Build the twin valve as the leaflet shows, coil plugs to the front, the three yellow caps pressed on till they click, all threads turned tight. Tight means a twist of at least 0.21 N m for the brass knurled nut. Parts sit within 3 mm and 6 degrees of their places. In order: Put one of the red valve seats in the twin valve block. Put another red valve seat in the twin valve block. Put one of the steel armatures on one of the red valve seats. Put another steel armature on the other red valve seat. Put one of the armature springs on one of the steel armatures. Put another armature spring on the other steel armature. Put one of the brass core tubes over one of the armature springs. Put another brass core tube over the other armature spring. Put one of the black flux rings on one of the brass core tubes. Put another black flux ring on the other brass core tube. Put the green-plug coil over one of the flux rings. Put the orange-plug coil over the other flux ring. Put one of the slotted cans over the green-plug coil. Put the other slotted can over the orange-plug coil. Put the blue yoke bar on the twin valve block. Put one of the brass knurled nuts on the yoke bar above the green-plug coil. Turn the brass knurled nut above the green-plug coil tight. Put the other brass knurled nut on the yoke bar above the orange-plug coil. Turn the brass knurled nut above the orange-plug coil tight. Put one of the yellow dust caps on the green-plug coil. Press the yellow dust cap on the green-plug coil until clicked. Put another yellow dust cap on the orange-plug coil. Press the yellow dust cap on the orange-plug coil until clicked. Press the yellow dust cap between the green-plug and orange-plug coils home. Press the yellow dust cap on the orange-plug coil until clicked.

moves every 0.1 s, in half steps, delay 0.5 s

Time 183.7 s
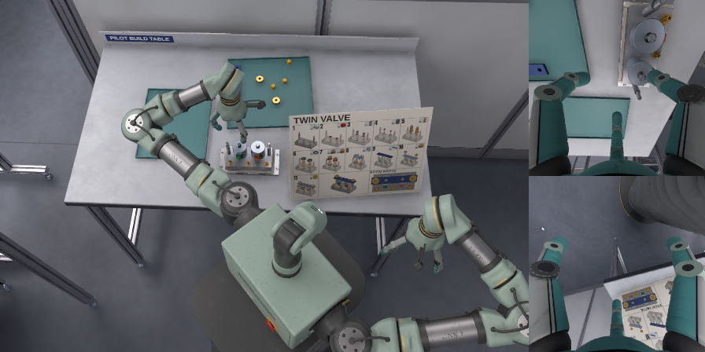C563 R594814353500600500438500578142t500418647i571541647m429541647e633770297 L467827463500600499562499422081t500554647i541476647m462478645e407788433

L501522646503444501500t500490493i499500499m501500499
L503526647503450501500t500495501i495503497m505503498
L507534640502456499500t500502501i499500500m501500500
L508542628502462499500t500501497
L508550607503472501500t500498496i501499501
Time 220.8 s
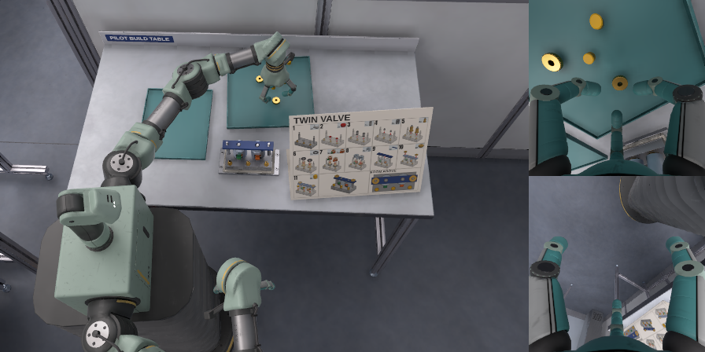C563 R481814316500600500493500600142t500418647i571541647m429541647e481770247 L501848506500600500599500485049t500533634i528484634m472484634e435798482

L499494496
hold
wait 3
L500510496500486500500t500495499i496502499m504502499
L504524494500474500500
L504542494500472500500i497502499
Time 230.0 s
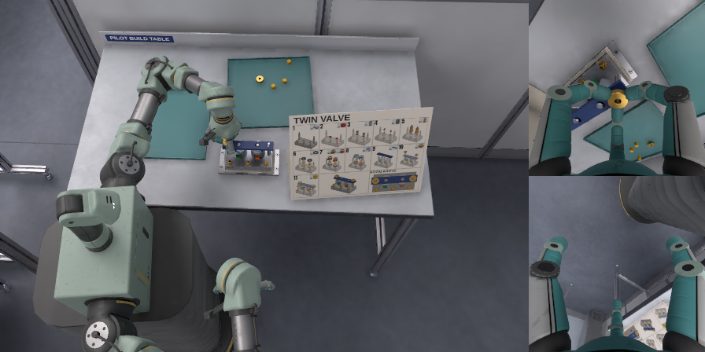C563 R481814316500600500493500600142t500418647i571541647m429541647e481770247 L463834448500600499402500520022t500520632i517492631m485492631e411798489

L497498497500660500500
L497498497499660498500
L496498500499660498500
L496498500500660500500
L496498500500658500500
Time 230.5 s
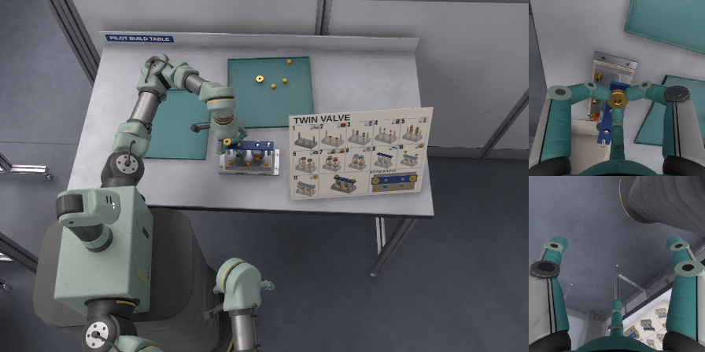C563 R481814316500600500493500600142t500418647i571541647m429541647e481770247 L463834447499600499442500581022t500520632i517492631m484492631e411796489

L497500499500658500500
L497498499500660500500
L498498501500660500500
L498498501500660500500
L498498501500660500500
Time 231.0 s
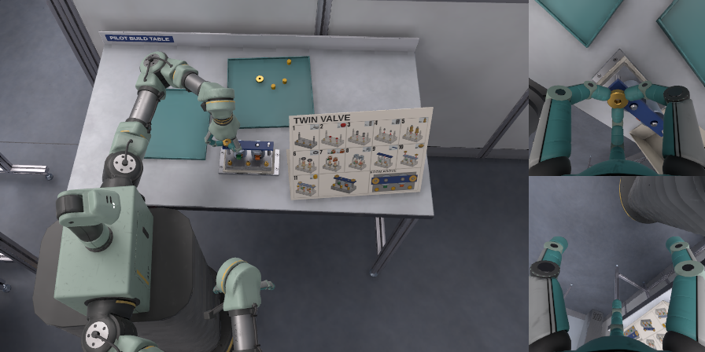C563 R481814316500600500493500600142t500418647i571541647m429541647e481770247 L463834447499600500549500587022t500520632i516492631m484492631e411794490

L498498501500660500500
L498498501500660500500
L498500501500660500500
L500498500500660500500
L500498500500660500500
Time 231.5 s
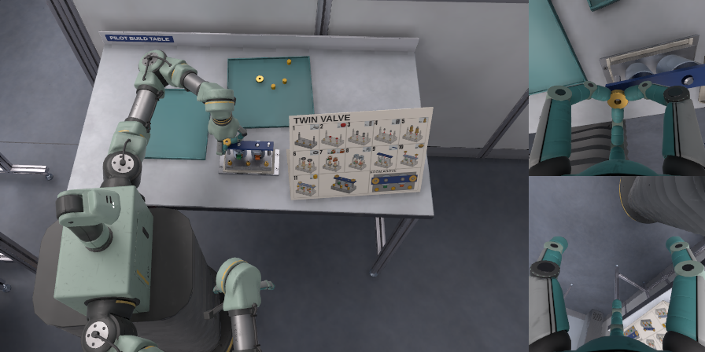C563 R481814316500600500493500600142t500418647i571541647m429541647e481770247 L462834447500600501600500505022t500520632i516492631m484492631e410793490

L500498500500660500500
L500498500500658500500
L500498500500658500500
L500498500500658500500
L499500498500660500500
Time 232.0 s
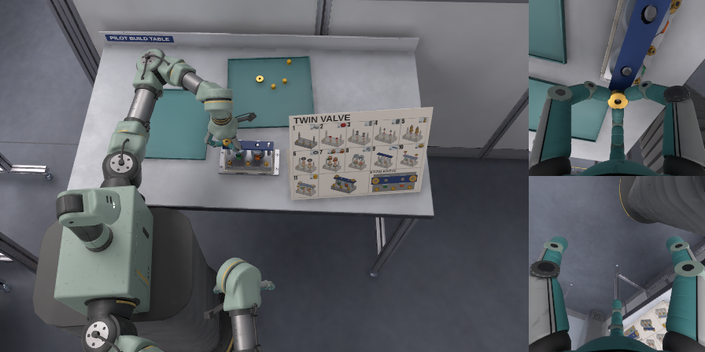C563 R481814316500600500493500600142t500418647i571541647m429541647e481770247 L462834448501600501556500417021t500520632i516492631m484492631e409792490

L501500497500656500500
L499498498500640500500m511505493
L499498498500616500500
L499498498500578500500
hold
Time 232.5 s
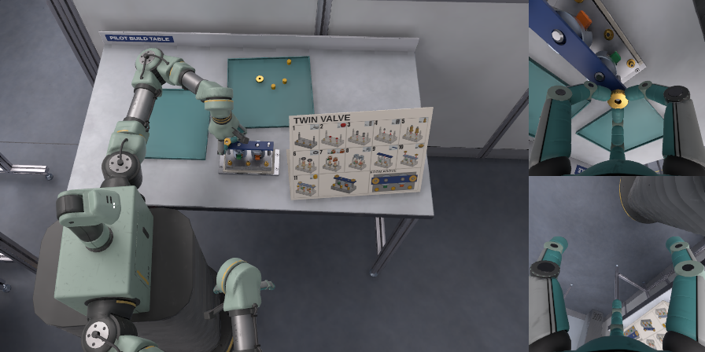C563 R481814316500600500493500600142t500418647i571541647m429541647e481770247 L463834448501600500468500405022t500521632i516492631m484493631e408791490

hold
hold
hold
hold
Lt500493496i491507494m508504495
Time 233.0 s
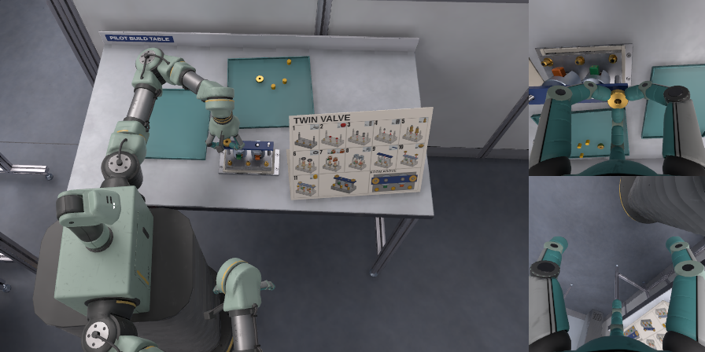C563 R481814316500600500493500600142t500418647i571541647m429541647e481770247 L463834448500600499406500465022t500520632i516492631m484492631e408791490

Lt500497499i497503498m503501499
Lt500501500i501500500m499500500
Lt500502500i501499500m498499500
Lt500503500i502499500m498498500
Lt500504500i503498500m497498500
hold
Lt500501500m497498500
Li501498500
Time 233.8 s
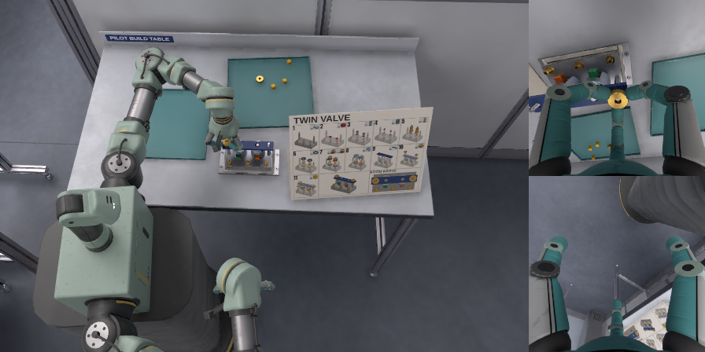C563 R481814316500600500493500600142t500418647i571541647m429541647e481770247 L463834448500600499405500469024t500522632i518491632m483492632e408791490

Lm498498500
Li501499501m499498501
Li501499501
L497498499500496500500
L497498499500474500500
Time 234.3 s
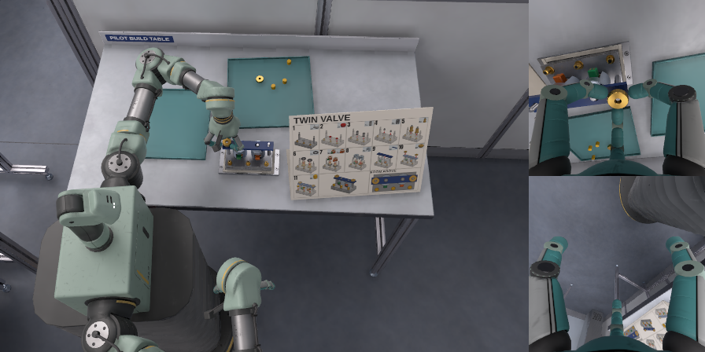C563 R481814316500600500493500600142t500418647i571541647m429541647e481770247 L463835448500600499405500469033t500526632i521489632m479489632e408791490

L497498497500442500500t500500501
L497496497500404500500
L496496495500374500500
L497498497500354500500
L497498497500344500500
L497498497500340500500e505500502
L497496497502338499500
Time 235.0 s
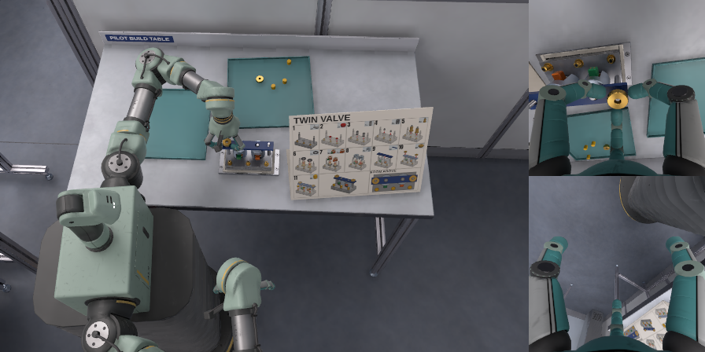C563 R481814316500600500493500600142t500418647i571541647m429541647e481770247 L463835448500600499410500455035t500526633i522487633m478487633e408791490

L499496496502338499500
L499498496502338499500
L499498496500338500500
L497498499500338500500
L497496499500338500500
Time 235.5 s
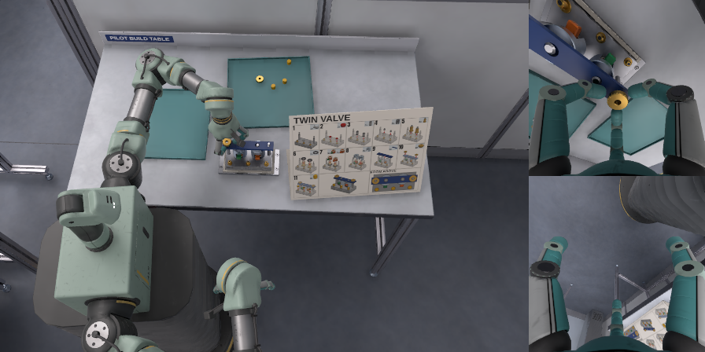C563 R481814316500600500493500600142t500418647i571541647m429541647e481770247 L463835448501600499472500404035t500526633i522487633m478487633e408791490

L497496499500338500500
L499496498500338500500
L499498498500338500500
L497498497500338500500
L497498497502340499500
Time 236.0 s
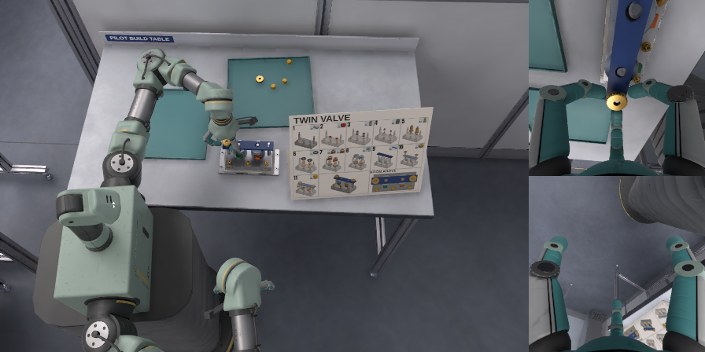C563 R481814316500600500493500600142t500418647i571541647m429541647e482770247 L463835448500600501576500435035t500526633i522487633m478487633e409792490

L497498497502340499500
L499498498500340500500e506504500
L499496498500338500500
L499496498500338500500
L497496499500338500500
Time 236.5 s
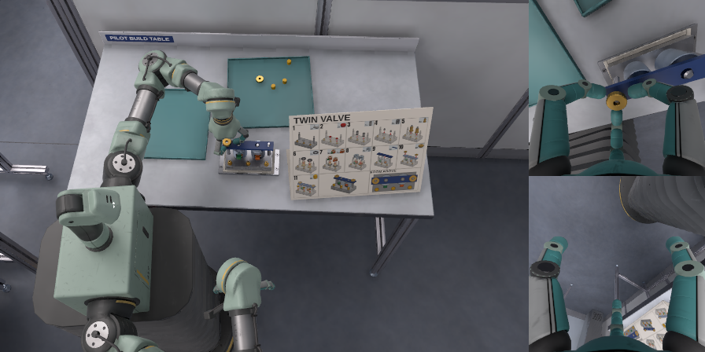C563 R481814316500600500493500600142t500418647i571541647m429541647e482770247 L463835448499600501597500522035t500526633i522487633m478487633e410793490

L497498497500338500500
L497498499500338500500
L497498497500338500500
L497498499500338500500
L497498499500342500500
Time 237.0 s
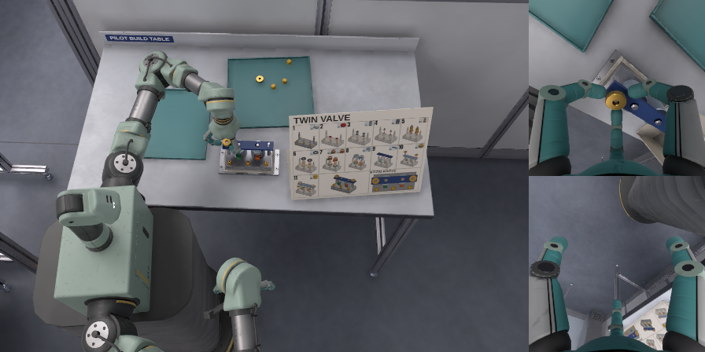C563 R481814316500600500493500600142t500418647i571541647m429541647e482770247 L463835448499600500531500595035t500526633i522487633m478487633e410794490

L497496499500360500500
L497496497500384500500
L499496496500422500500
hold
hold
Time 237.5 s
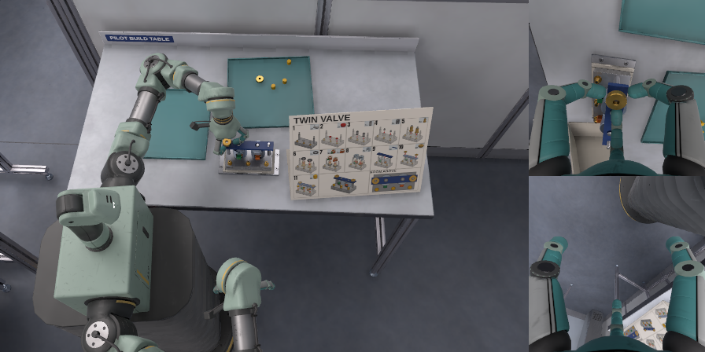C563 R481814316500600500493500600142t500418647i571541647m429541647e482770247 L463835448499600499426500568035t500526633i522487633m478487633e410797489

L497498499
hold
hold
Lt500495500i496502500m504502500
Li496503500m504503500
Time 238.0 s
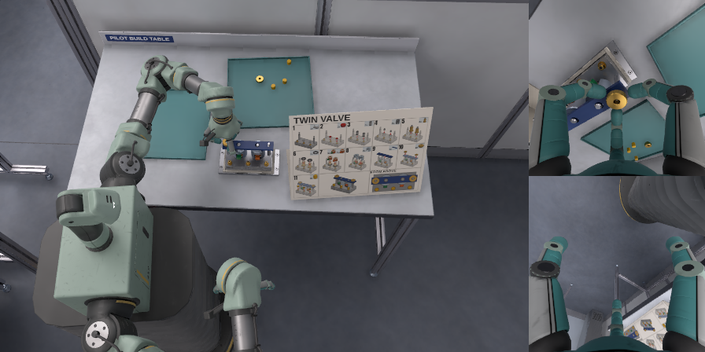C563 R481814316500600500493500600142t500418647i571541647m429541647e482770247 L463835448500600499401500513035t500526633i522487633m478487633e411798489

Lt500495500i495503500m504503500
Lt500496500i495503500m504503500
Lt500502500i500500499m504502500
Lt500501499i498501499m501500499
Lt500496497i493504496m506503496
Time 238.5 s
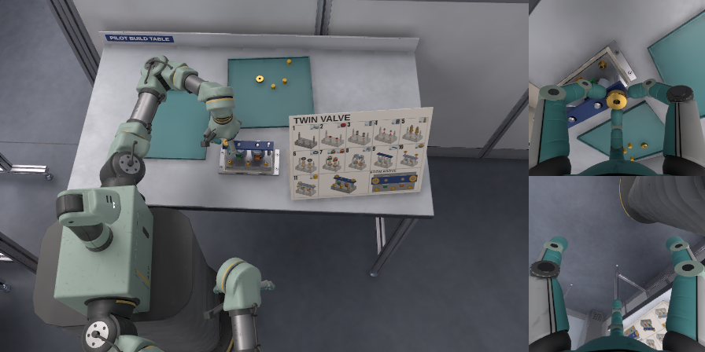C563 R481814316500600500493500600142t500418647i571541647m429541647e482770247 L463835448500600499401500511031t500523633i520488633m480488633e411798489

Lt500492496i488507493m510506493
L497498497500504500500t500494497i490506494m508505495
L497496497500526500500t500494496i489506493m509505494
L497496497500554500500
L497496499500590500500
L497496499500618500500t500494497
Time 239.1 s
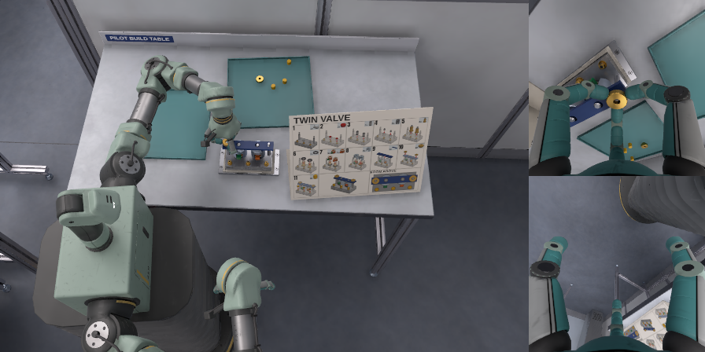C563 R481814316500600500493500600142t500418647i571541647m429541647e482770247 L463835448500600499401500511025t500521632i518490633m483491632e411798489

L497496499499636498500
L497496499499646498500
L497496499500650500500m510504494
L497496499500652500500i490508493m511504494
L497496499500652500500t500493496i489509492m512505492
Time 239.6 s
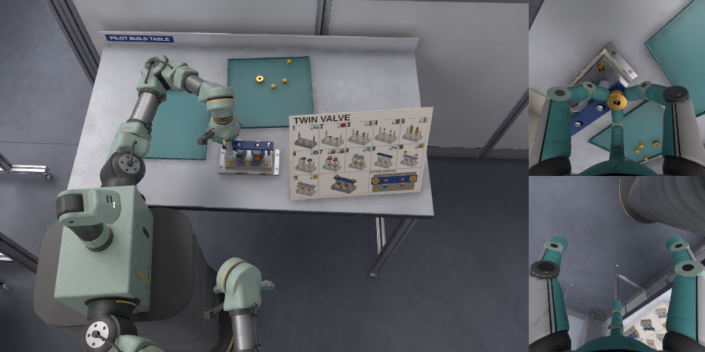C563 R481814316500600500493500600142t500418647i571541647m429541647e482770247 L463835448499600499408500538022t500520632i516490632m484492632e411797489

L497496499500652500500t500492495i487509490m514506491
L496496500499650498500t500491495i486509490
L496496500499650498500
L496496500499650498500
L497496499500652500500
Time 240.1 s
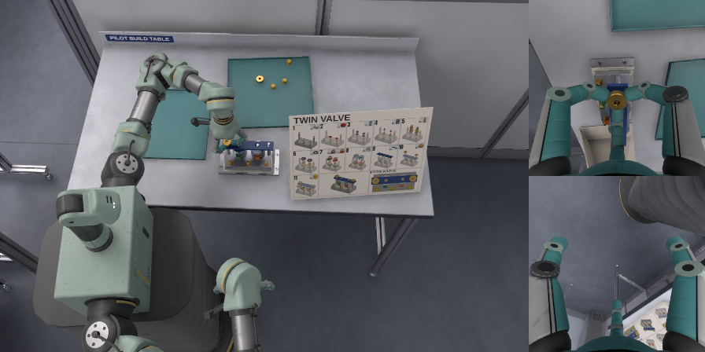C563 R481814316500600500493500600142t500418647i571541647m429541647e482770247 L463835447498600499475500597022t500519632i516490632m484491632e411795490

L497496499502652499500
L497496499500652500500
L497496499500652500500
L497496499500652500500
L497496499500652500500i488510491m515505491
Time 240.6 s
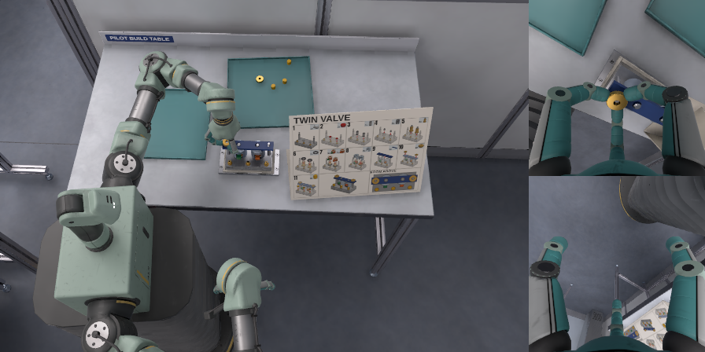C563 R481814316500600500493500600142t500418647i571541647m429541647e482770247 L463835447499600500558501581022t500519632i516490632m484491632e410794490

L497496499499652498500
L498496501499652498500
L498496501499652498500
L498496501500652500500
L498496501500652500500
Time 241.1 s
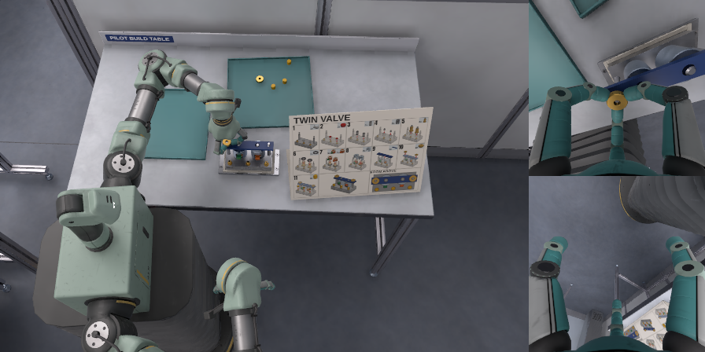C563 R481814316500600500493500600142t500418647i571541647m429541647e482770247 L463835448499600501600501498021t500519632i515490632m484492632e410793490

L498496501500652500500
L499496498500650500500
L499496498500650500500
L499498498500650500500
L499496498500652500500t500493496i489507492m512504493
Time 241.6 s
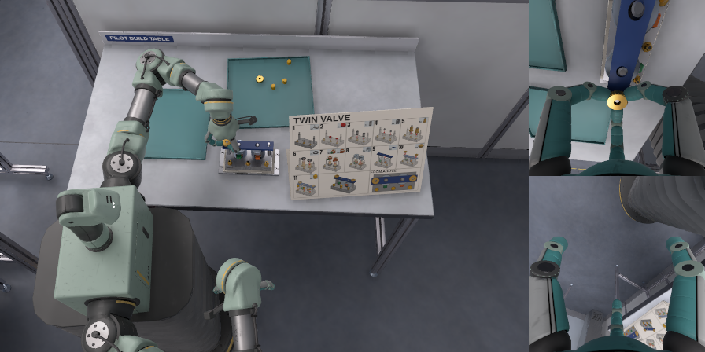C563 R481814316500600500493500600142t500418647i571541647m429541647e482770247 L463835448501600501546500411021t500519632i516491632m484491632e408792490

L499496498500650500500t500492495i487508491m513505492
L499496498500634500500t500491494i487508490m514505491
L499496498500610500500
L497496499500572500500
L497496499500540500500t500494497i491506494m509503495
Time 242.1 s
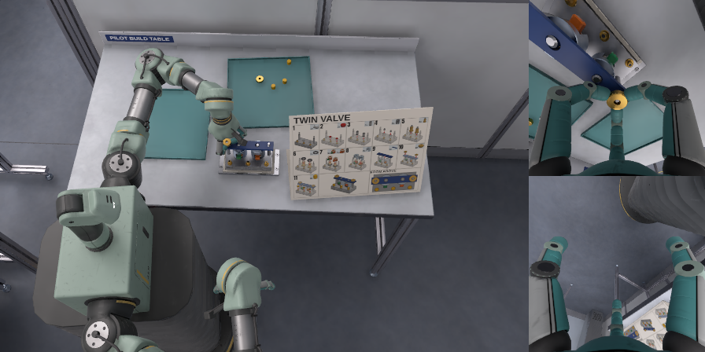C563 R481814316500600500493500600142t500418647i571541647m429541647e482770247 L463835448501600500462500408021t500520632i516491632m485491632e408791490

hold
hold
hold
hold
Lt500496497i492505495m507503496
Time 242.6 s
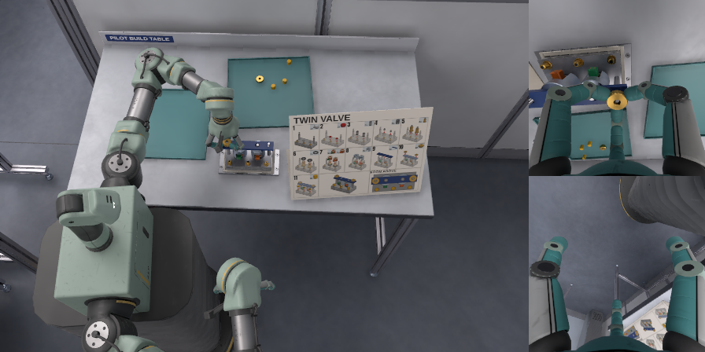C563 R481814316500600500493500600142t500418647i571541647m429541647e482770247 L463835448500600499405500467022t500519632i517490632m485491632e408791490

Lt500498499i497502499m503501499
Lt500501500i501500500m499500500
Lt500502500i502499500m498499500
Lt500503500i502499500m498498500
Lt500504500i503498500m497498500
hold
Lm497498500
hold
Lm498499500
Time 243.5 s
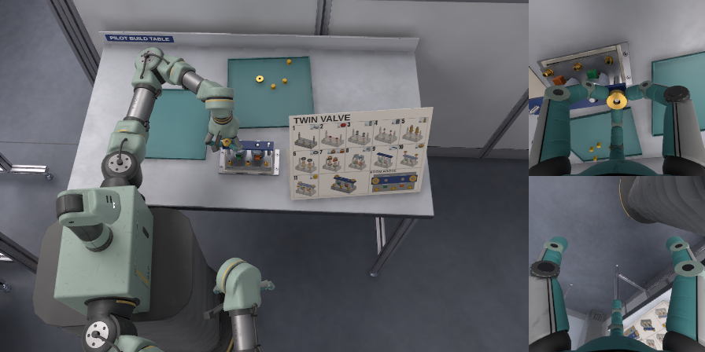C563 R481814316500600500493500600142t500418647i571541647m429541647e482770247 L463835448500600499404500472026t500522632i519489633m483490632e408791490

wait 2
L499498496499496498500
L499498496500474500500
L497498497500442500500
L497496497500404500500
L497496497500372500500
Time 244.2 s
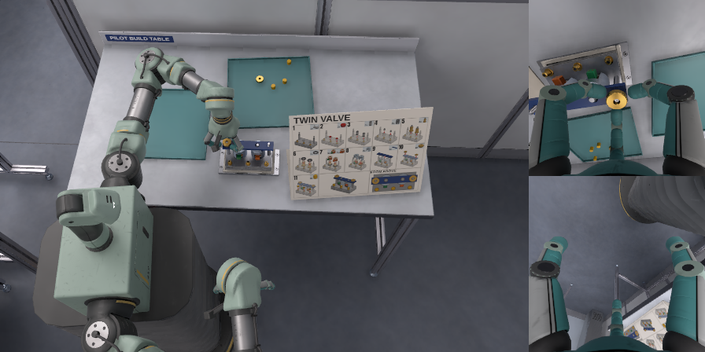C563 R481814316500600500493500600142t500418647i571541647m429541647e482770247 L463835448500600499404500472034t500525632i522488633m478487633e408791490

L497496497502354499500
L497498497500344500500
L499498496502340499500
L499498498500338500500e507502501
L499496498500338500500
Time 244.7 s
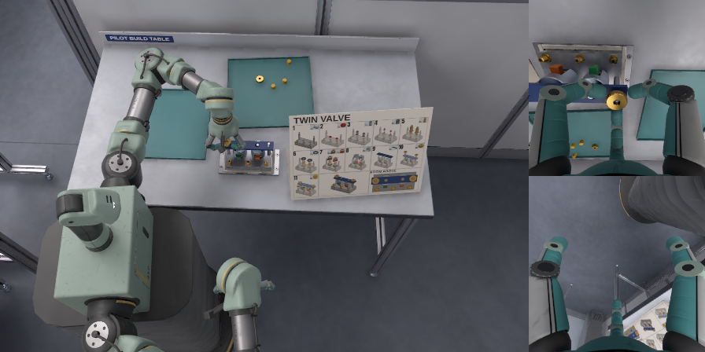C563 R481814316500600500493500600142t500418647i571541647m429541647e482770247 L463835448501600499422500438034t500525632i522488633m478487633e408791490

L497496499500338500500
L497496499500338500500
L497498497500338500500
L499498496502338499500
L499498496502338499500
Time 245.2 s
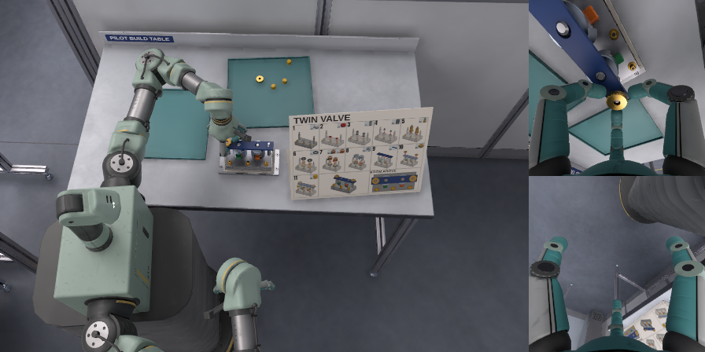C563 R481814316500600500493500600142t500418647i571541647m429541647e482770247 L463835448501600500511500401034t500525632i522488633m478487633e408792490

L499496498500338500500
L497496499500338500500
L497496499500338500500
L497498499500338500500
L499498498500338500500e508504499
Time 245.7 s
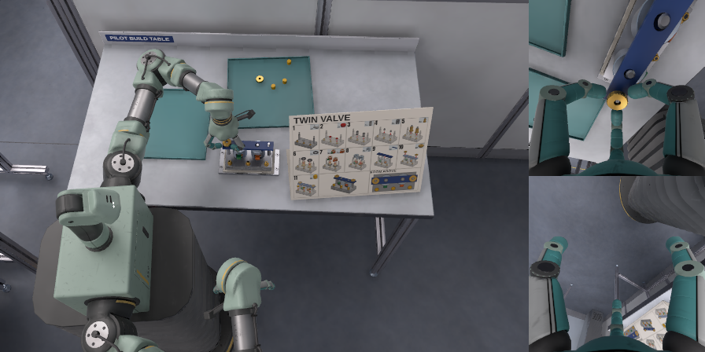C563 R481814316500600500493500600142t500418647i571541647m429541647e482770247 L463835448500600501591500459034t500525632i522488633m478487633e409793490

L499498496500338500500
L499498496500338500500
L497496497500338500500
L497498499500338500500
L497498499500338500500
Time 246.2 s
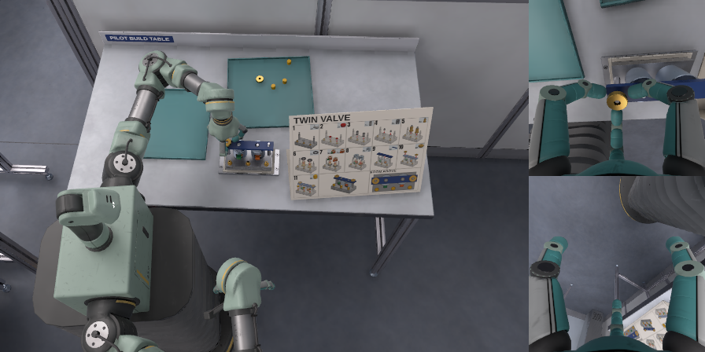C563 R481814316500600500493500600142t500418647i571541647m429541647e482770247 L463835448499600501587500549034t500525632i522488633m478487633e410794490

L497498499500338500500
L499498498500338500500
L497496499500338500500
L497496499500342500500
L497496499500358500500
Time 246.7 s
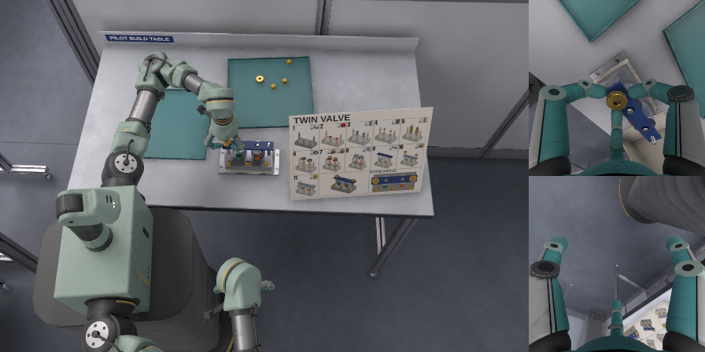C563 R481814316500600500493500600142t500418647i571541647m429541647e482770247 L463835448499600500491500600034t500525632i522488633m478487633e410795490

L497498497500384500500
L497498497500422500500
hold
L499498498500482500500
hold
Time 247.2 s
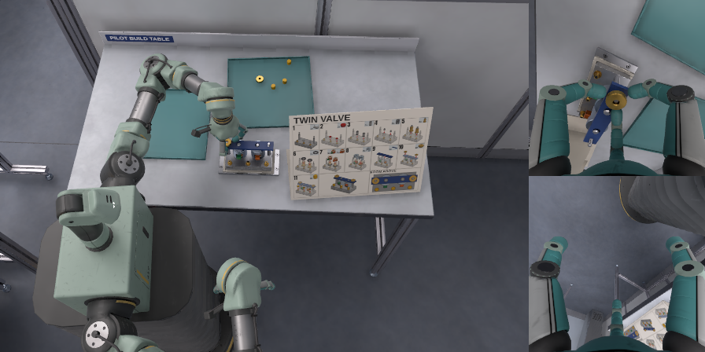C563 R481814316500600500493500600142t500418647i571541647m429541647e482770247 L463835448500600499411500545034t500525632i522488633m478487633e410797489

hold
hold
L497496497t500495500i496502499m504502500
Li495503499
Lt500495500m504503500
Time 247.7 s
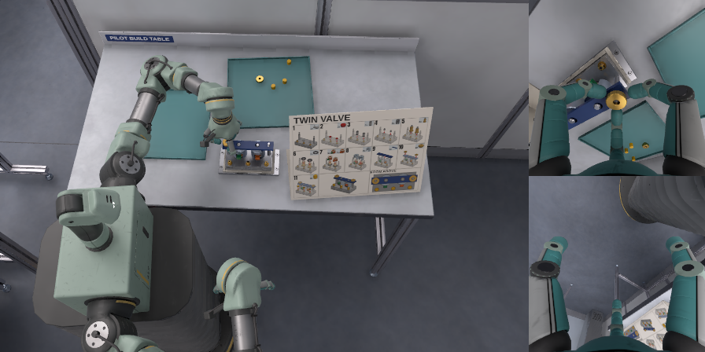C563 R481814316500600500493500600142t500418647i571541647m429541647e482770247 L463835448500600499401500512034t500525632i522488633m478487633e410798489

Lt500497500i496503500m504503500
Lt500502500i501500500m504503500
L497498499t500498498i495503497m505503497
Lt500494496i490505493m509505493
Lt500495497i491505495m507504494
L497496497500504500500t500495497i491505494m508504494
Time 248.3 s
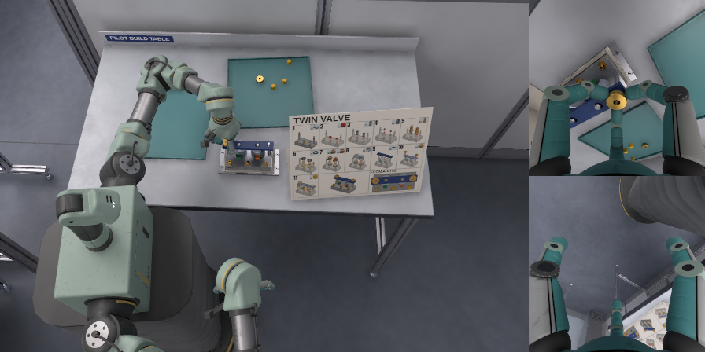C563 R481814316500600500493500600142t500418647i571541647m429541647e482770247 L463835448500600499401500512025t500521633i518490633m482490633e410798489

L497496497500526500500t500495497i490506494
L497496497500558500500m508505495
L497496497500596500500
L497496499500626500500i491506495m509504495
L497496499500646500500t500494497i491507494m511504494
L497496499499656498500t500495498i492506495m509503495
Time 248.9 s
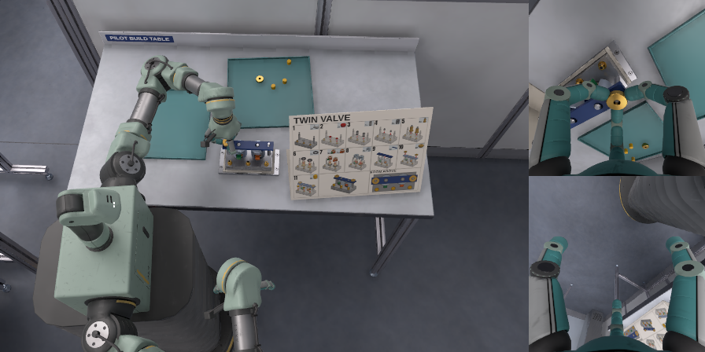C563 R481814316500600500493500600142t500418647i571541647m429541647e482770247 L463835448500600499401500513023t500520631i517490632m484491632e410798489

L497496499499660498500t500495497i491506494m510504494
L497496499499660498500t500493496i490507493m511505493
L497496499500660500500i488508491m513506492
L497496499500660500500t500492495
L497496499500662500500
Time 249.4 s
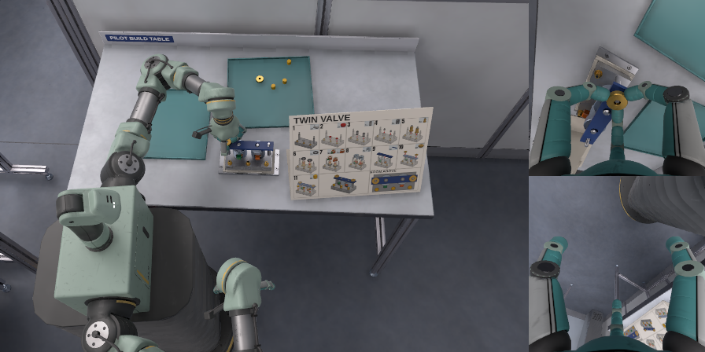C563 R481814316500600500493500600142t500418647i571541647m429541647e482770247 L463835447499600499430500571022t500520631i516490632m483491632e411796489

L497496499499662498500
L497496499499662498500
L497496499500662500500
L499496498502662499500
L499496498500662500500
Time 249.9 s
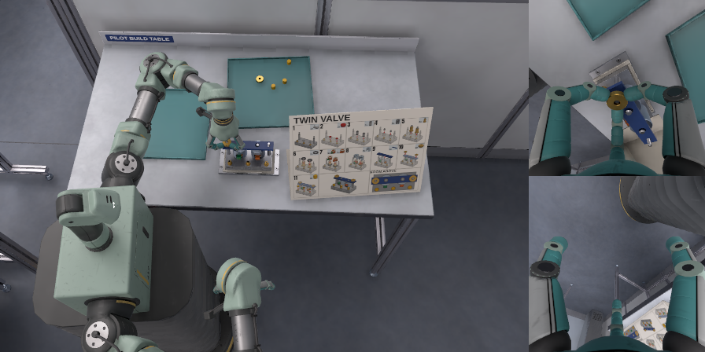C563 R481814316500600500493500600142t500418647i571541647m429541647e482770247 L463835447498600500514500599022t500519631i516490632m483491632e410795490

L499496498500660500500
L497496499500660500500
L497496497499660498500
L497496497499662498500
L497496497500662500500i489509492m514505492
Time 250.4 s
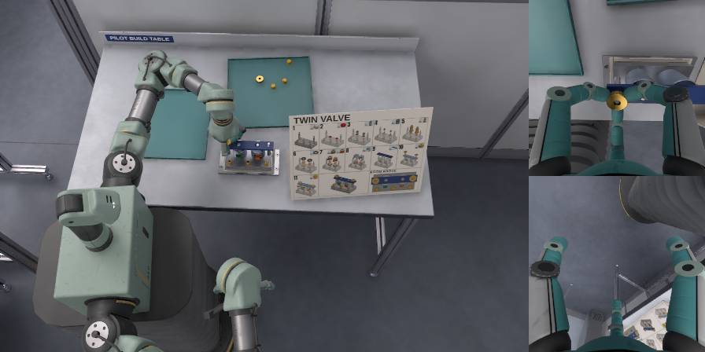C563 R481814316500600500493500600142t500418647i571541647m429541647e482770247 L463835448499600501596500528022t500519631i516490632m483491632e410793490

L497496497500662500500
L497496497500662500500
L497496499500662500500
L499496498500662500500
L499496498500662500500
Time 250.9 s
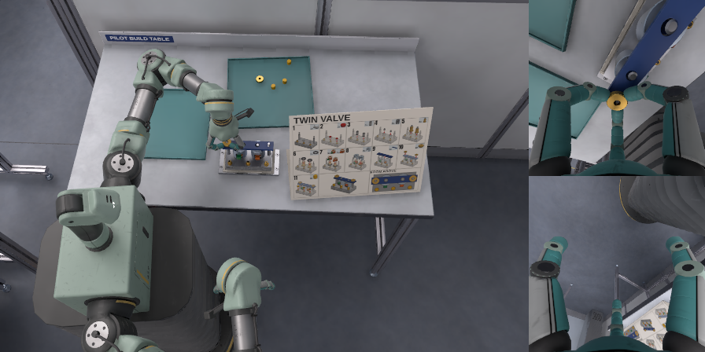C563 R481814316500600500493500600142t500418647i571541647m429541647e482770247 L463835448501600501574500432022t500519631i516490631m483492632e409792490

L499496496500660500500
L497496497500658500500
L497496497500640500500
L497496497500616500500
L497496497500578500500
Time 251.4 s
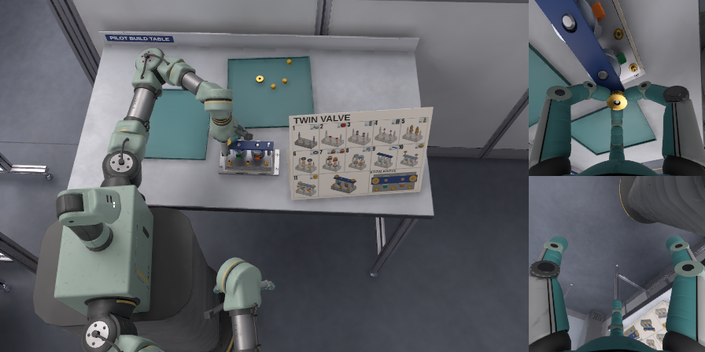C563 R481814316500600500493500600142t500418647i571541647m429541647e482770247 L463835448501600500479500402022t500519631i516491632m484491632e408791490

Lt500494496i489507492m511505493
Lt500492496i487508491m513505492
hold
hold
hold
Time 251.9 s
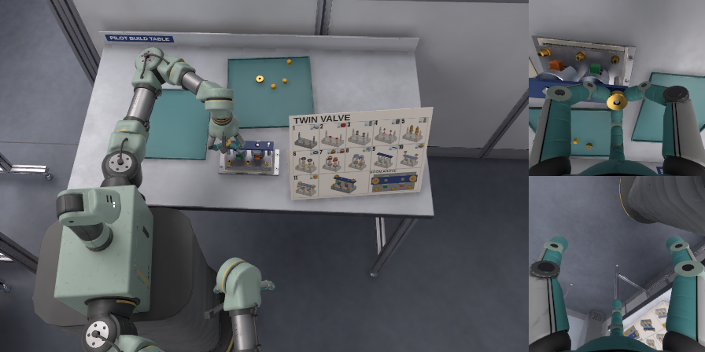C563 R481814316500600500493500600142t500418647i571541647m429541647e482770247 L463835448500600499410500457022t500519631i517491632m484491632e408791490

Lt500494496i490506493m510504494
Lt500498499i496502498m504502498
Lt500501500i501500500m499500500
Lt500502500i502500500m499499500
Lt500503500i502499500m498499500
Lt500504500i503499499m497498499
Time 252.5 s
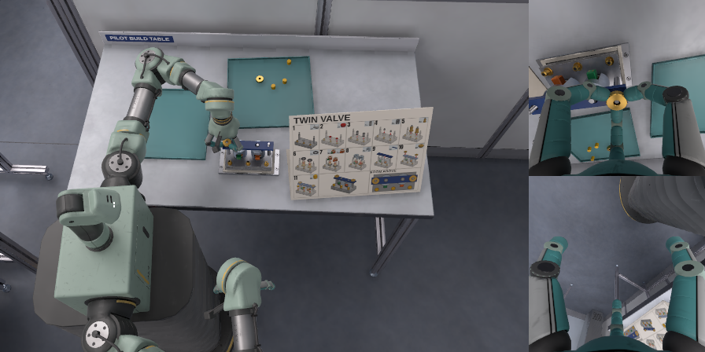C563 R481814316500600500493500600142t500418647i571541647m429541647e482770247 L463835448500600499405500469024t500520631i517489632m483490632e408791490

Lt500503500
Li502499500
Lm498499501
Lt500501501
L499496498500496500500i501500501
L499496498500472500500
L499498498500442500500
